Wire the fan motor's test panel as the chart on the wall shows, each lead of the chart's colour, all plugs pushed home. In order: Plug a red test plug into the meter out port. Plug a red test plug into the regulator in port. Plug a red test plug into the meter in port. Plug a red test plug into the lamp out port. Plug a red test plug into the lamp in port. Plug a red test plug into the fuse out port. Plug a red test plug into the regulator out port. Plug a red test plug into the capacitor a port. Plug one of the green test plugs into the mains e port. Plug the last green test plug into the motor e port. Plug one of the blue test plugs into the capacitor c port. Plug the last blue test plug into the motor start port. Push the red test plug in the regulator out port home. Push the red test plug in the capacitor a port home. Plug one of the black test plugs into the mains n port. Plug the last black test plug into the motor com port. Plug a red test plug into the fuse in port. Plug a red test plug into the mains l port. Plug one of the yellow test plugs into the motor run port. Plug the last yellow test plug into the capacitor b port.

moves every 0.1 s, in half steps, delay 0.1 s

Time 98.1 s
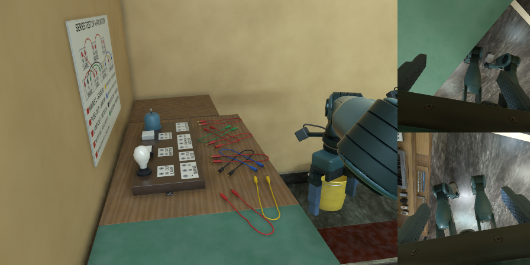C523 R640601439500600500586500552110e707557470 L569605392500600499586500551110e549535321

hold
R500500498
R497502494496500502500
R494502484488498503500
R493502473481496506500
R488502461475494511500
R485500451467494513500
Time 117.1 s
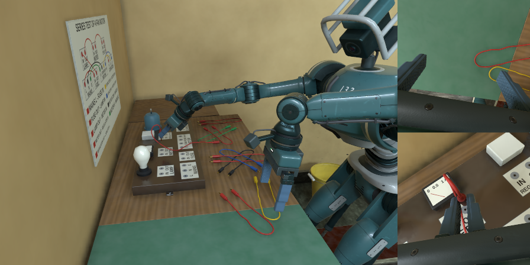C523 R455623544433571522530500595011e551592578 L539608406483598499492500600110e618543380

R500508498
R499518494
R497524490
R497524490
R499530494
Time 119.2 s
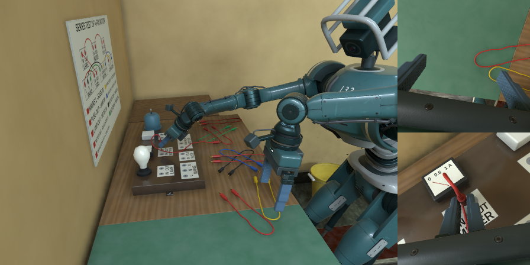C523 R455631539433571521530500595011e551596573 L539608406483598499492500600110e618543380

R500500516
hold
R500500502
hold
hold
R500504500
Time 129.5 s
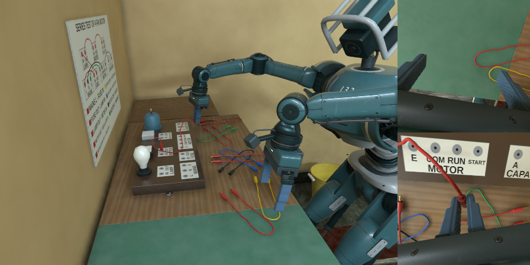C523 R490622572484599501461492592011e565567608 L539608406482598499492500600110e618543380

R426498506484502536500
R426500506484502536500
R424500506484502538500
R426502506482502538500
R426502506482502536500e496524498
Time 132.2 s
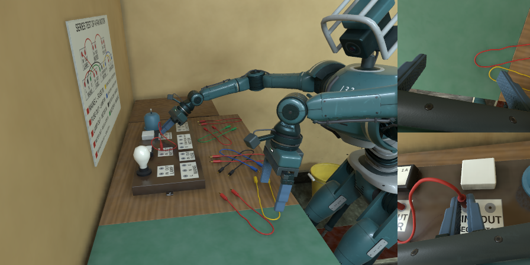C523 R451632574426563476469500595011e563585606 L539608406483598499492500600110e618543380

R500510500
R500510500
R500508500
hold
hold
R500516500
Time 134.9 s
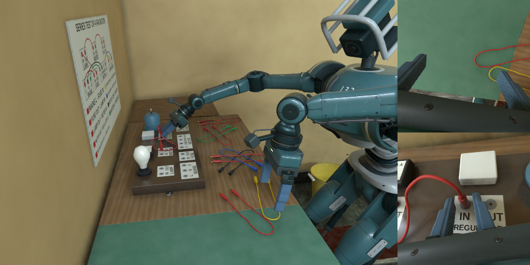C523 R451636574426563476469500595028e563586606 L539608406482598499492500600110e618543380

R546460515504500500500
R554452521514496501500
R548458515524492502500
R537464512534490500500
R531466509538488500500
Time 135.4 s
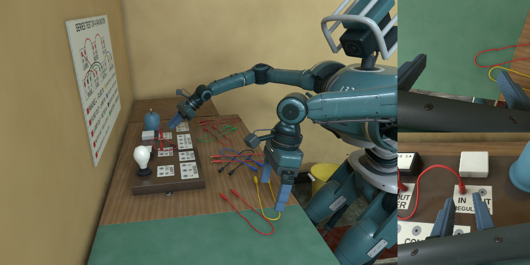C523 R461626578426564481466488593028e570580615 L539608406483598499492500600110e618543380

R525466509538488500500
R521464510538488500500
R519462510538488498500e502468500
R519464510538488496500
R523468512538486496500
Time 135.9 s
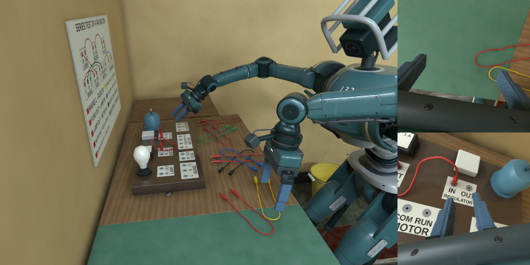C523 R468617580427569496456458579028e573573618 L539608406482598499492500600110e618543380

R528476517538486494500
R532482521538488494500
R534486521537488492500
R535492523537486490500
R535494523537486490500
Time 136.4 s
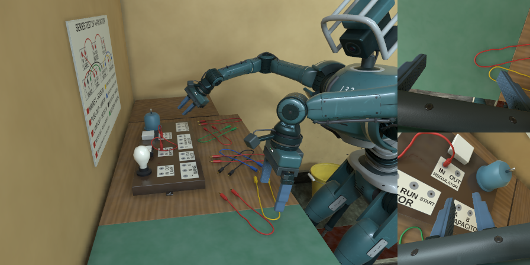C523 R475611585431571512445437555028e576568619 L539608406483598499492500600110e618543380

R536496522537486490500
R536496522537486488500e513486507
R537500524537488486500e511486505
R536500522535488486500e511486505
R536502522535486484500
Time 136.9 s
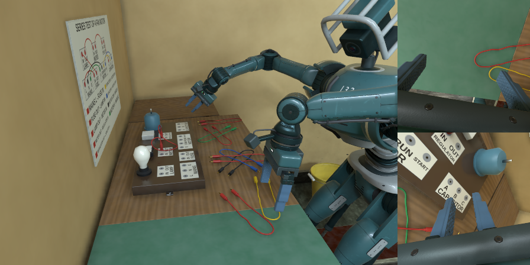C523 R485611591435571527433430525028e579565622 L539608406483598499492500600110e618543380

R536502522534486482500
R537506524534488482500
R536506522532488483500
R536508522532486481500
R535512523532486479500
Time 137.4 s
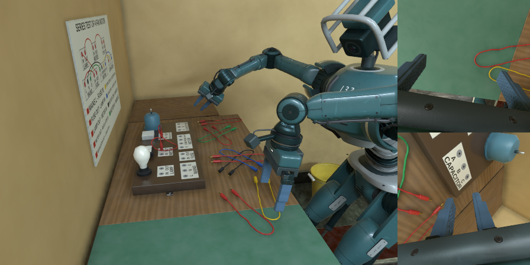C523 R495612597442571541421438495028e582563623 L539608406483598499492500600110e618542380

R534516521532488479500
R532520519532488479500
R528526517532488477500
R524534514530488475500e487510493
R517538512530488475500e481510488
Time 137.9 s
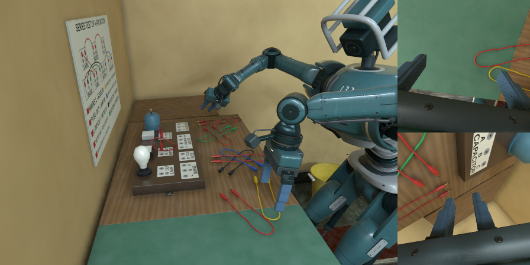C523 R503617602450568554413460470028e583563624 L539608406482598499492500600110e618542380

R513540509530488475500e476508484
R511540507529488473500e474510483
R513542507527490473500e474522485
R509542505524492475500
R504540504518492480500
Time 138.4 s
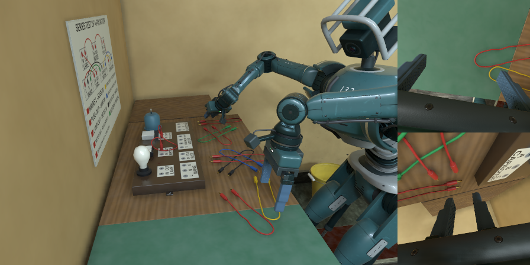C523 R506627604459563566411491455028e577566620 L539608406483598499492500600110e618543380

R502524502509496489500
R502510500504498496500
hold
hold
R491516515498504500500
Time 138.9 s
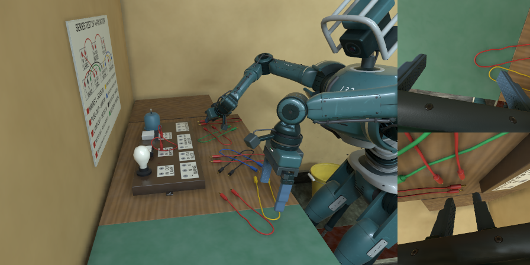C523 R507632605462561569413500452028e574568618 L539608406482598499492500600110e618543380

R483534532498506500500e498522502
R480544538500506500500e498538504
R481544534500504500500e498530502
R488540523
R491534513
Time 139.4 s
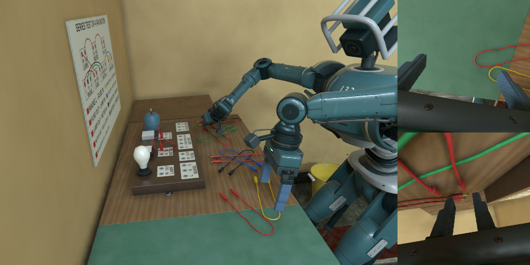C523 R503641612465562570410500455028e573574618 L539608406482598499492500600110e618543380

R497528508
R496522504
R498512502
hold
R500502500
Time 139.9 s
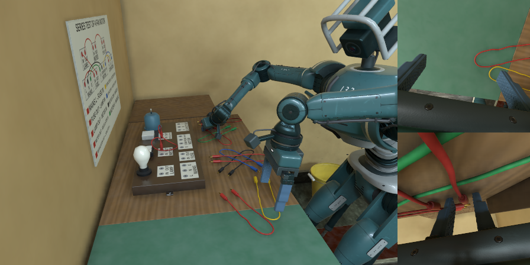C523 R502646613465562570411500455028e572577617 L539608406482598499492500600110e618543380

R500502500500500500472
hold
hold
hold
hold
hold
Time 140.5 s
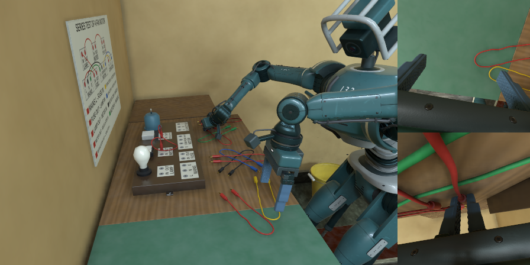C523 R502646613465561571410500456011e572577617 L539608406482598499492500600110e618543380

hold
hold
hold
hold
R502470496498502504500
R505438487497506510500
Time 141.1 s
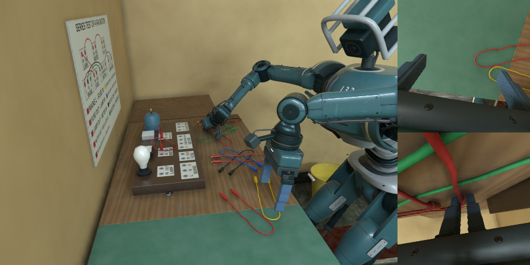C523 R502646613465562571410500456011e572577617 L539608406482598499492500600110e618543380

R511412467494510521500
R519406448493512527500
R525406435491514531500
R527408431489516531500e495468490
R527410429487516530500
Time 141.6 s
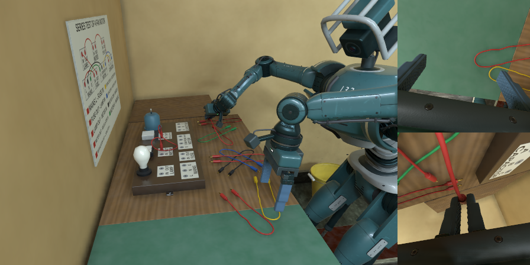C523 R506626604459558570409481463011e575571619 L539608406483598499492500600110e618543380

R526410425487514530500
R528414425485514530500e483460474
R528416423483514530500e484436465
R530416420481512528500e489418457
R530418418479512526500e495412450
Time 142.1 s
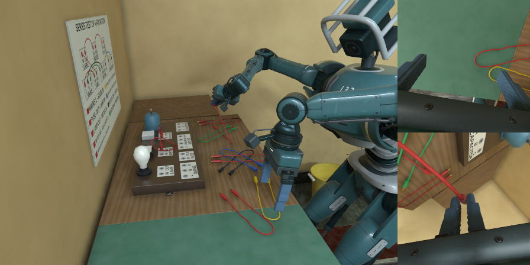C523 R513603585453556568414453479011e572560613 L539608406483598499492500600110e618543380

R532420416477514527500e502406445
R532424416474514525500e510406439
R531428412472514525500e519406436
R527434411470514523500e523414433
R515458410468514521500e510442437
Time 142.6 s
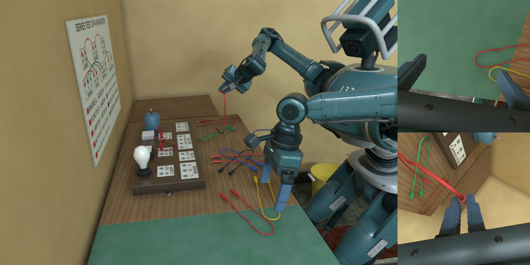C523 R521583563447557562427432501011e573536599 L539608406483598499492500600110e618543380

R497490414466512520500e488476445
R474536438466512520500
R457568468466512518500
R444582488465514516500
R437576492465514516500
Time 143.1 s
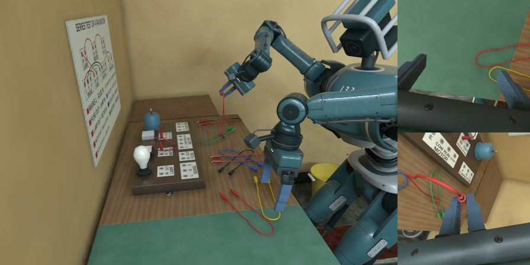C523 R518584545443564551442424530011e570532587 L539608406483598499492500600110e618542380

R433568491465512514500
R429560489463512514500e477544508
R425550490463514512500e480540504
R422544486463514512500
R422538484463512510500
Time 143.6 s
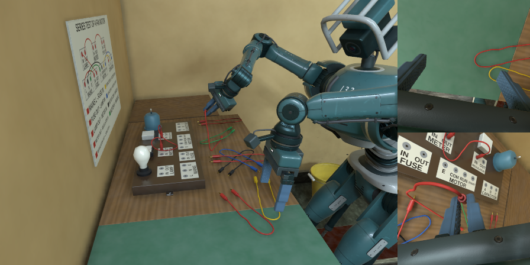C523 R501601542441572537457433560011e562544589 L539608406482598499492500600110e618543380

R422532484463512510500
R422530486463514508500
R422528484462514506500e481536488
R422528484462514506500
R424526484462514506500
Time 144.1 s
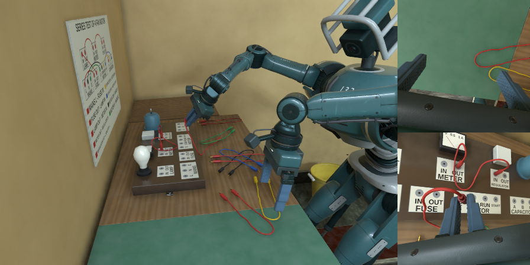C523 R481610538440577520470455584011e557555587 L539608406482598499492500600110e618543380

R426530484462514504500
R428532483462514502500
R430536485462514502500
R436540488464514502500
R455546493472510503500e490536481
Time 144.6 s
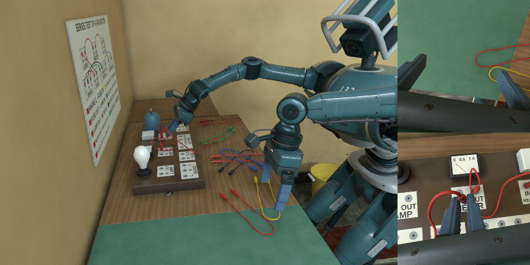C523 R462618533440580502484486598011e552567581 L539608406482598499492500600110e618543380

R476546497482506502500e495532492
R492530499492502501500e498518498
hold
R500500500
R500500500500500500500
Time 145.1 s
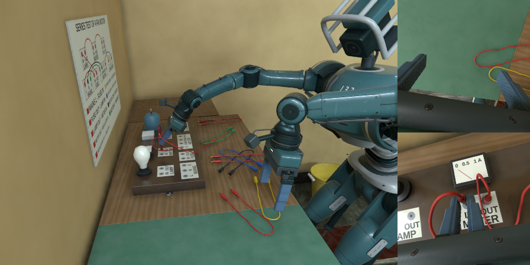C523 R456627532439579493489500599011e550573579 L539608406482598499492500600110e618542380

R500496500
R504468500498500500500
R510434501496500500500
R527410505492500499500
R543402508490500497500
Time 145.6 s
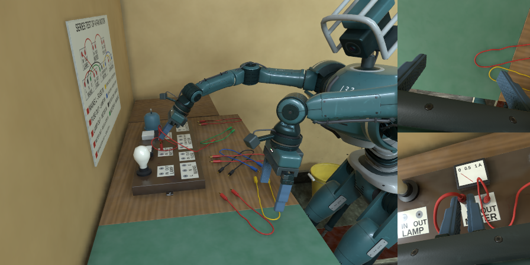C523 R457618532439579492489502599011e551571580 L539608406483598499492500600110e618542380

R555398508488500497500e530448555
R559398508488500497500e534448553
R559398508486500497500e535452549
R557400508486500497500
R557398508488500497500
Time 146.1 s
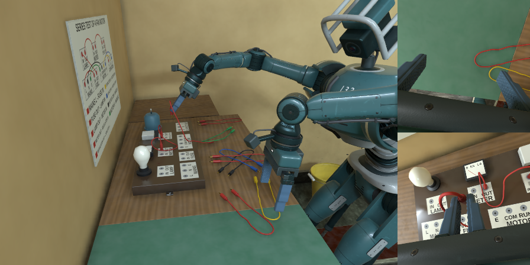C523 R471592534440578483490514599011e558558593 L539608406483598499492500600110e618543380

R557396506490500497500
R555394506490500499500
R555396506490500499500e530462519
R555398508490500499500e530460515
R557396508490500499500e529462511
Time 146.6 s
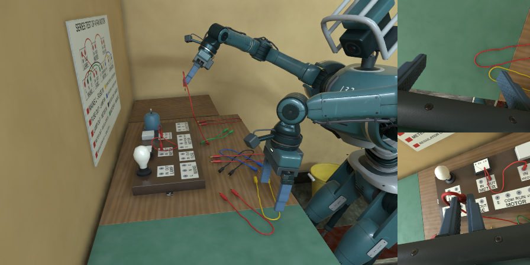C523 R486565536441577476490523597011e566549601 L539608406483598499492500600110e618543380

R559400510492500499500e527466509
R566406513492500499500e529468511
R576416518494500499500e534472519
R587426523494500499500e539478526
R595442526496500498500e544486534
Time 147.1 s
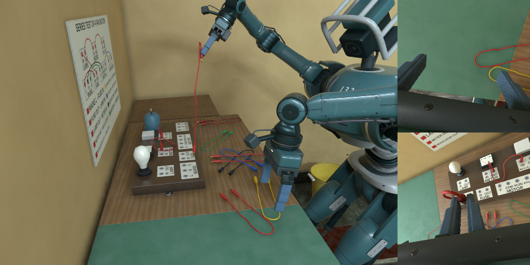C523 R504541540441575470490530595011e574541605 L539608406483598499492500600110e618543380

R602456532496500498500e546494539
R606474535e549504545
R604492535498500498500e549514549
R588528533e546532554
R561564530e540548554
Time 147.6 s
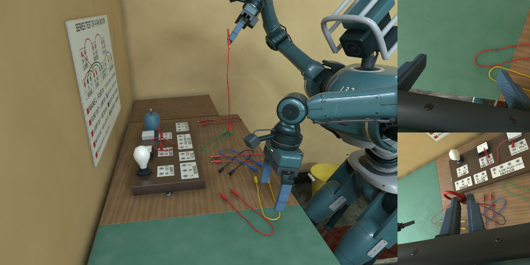C523 R530533549441574468490532594011e587540616 L539608406483598499492500600110e618543380

R518592518e525554544
R481606506502498498500e509552531
R457610496504498500500e498544518
R449608493504500500500
R447606493504500502500
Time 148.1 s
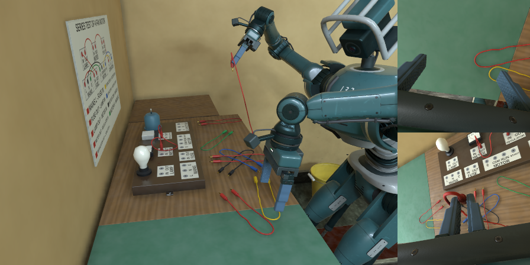C523 R530558551442575469490531595011e592553626 L539608406482598499492500600110e618543380

R447606493506500501500
R445602492506500501500
R438600488508500501500e471518489
R430592487508500501500e464508480
R422584484508500501500
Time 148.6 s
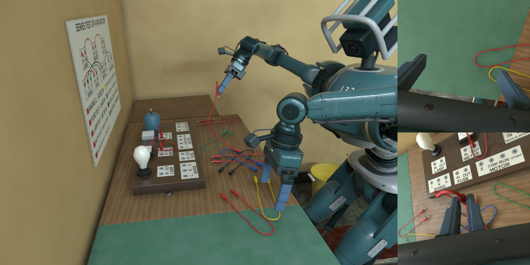C523 R515584549442577474490525596011e587560625 L539608406482598499492500600110e618543380

R413574479510500501500
R407568475510500503500
R403558472510500503500
R400552470510500503500
R398546470512500503500e434504424
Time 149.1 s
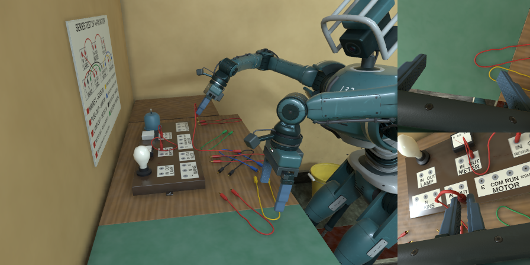C523 R492603543441578480489517598011e572563615 L539608406482598499492500600110e618543380

R396546471512502503500e437508418
R396546469512502503500e441516412
R398548470512500503500e444524405
R407550471512500503500e452530404
R419552476512500503500e462534409
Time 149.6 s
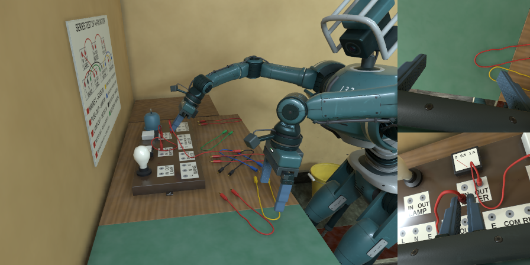C523 R465616535440579489489506599011e556567593 L539608406483598499492500600110e618543380

R446552483508500503500e475532434
R471546493
R490528497502502502500
R498510498
hold
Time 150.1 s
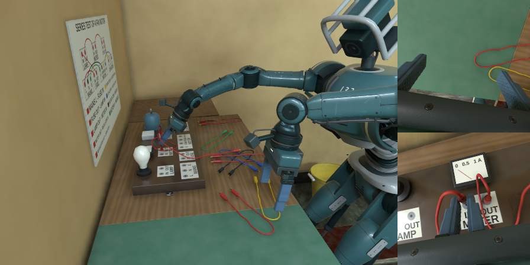C523 R456627532439579493490500599011e550574579 L539608406483598499492500600110e618543380

hold
hold
hold
R500508500
R502516500
R502522500
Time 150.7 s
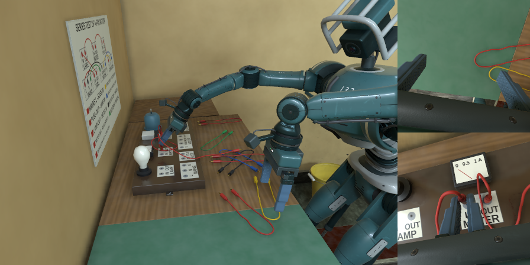C523 R456627532439579494490500599011e550574578 L539608406482598499492500600110e618543380

R502518500
hold
R500504500
hold
hold
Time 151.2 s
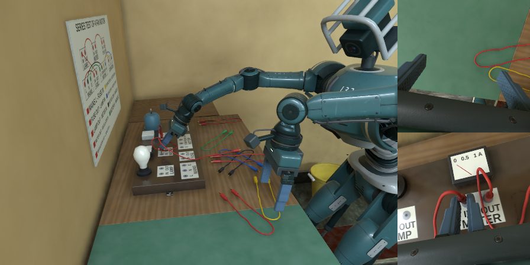C523 R456631532439579494490500599011e550576579 L539608406483598499492500600110e618543380

R502504498
R502506498
R502510500
R500510500
R500510500
R500510500
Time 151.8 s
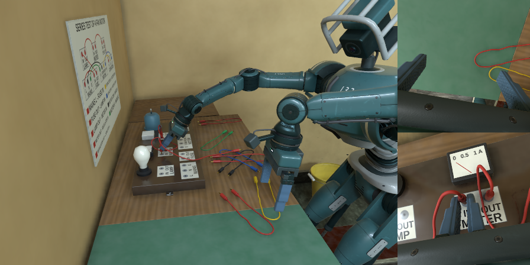C523 R456633532439579494490500599011e550577579 L539608406482598499492500600110e618543380

hold
hold
hold
R500516500
R502526500
R502534500
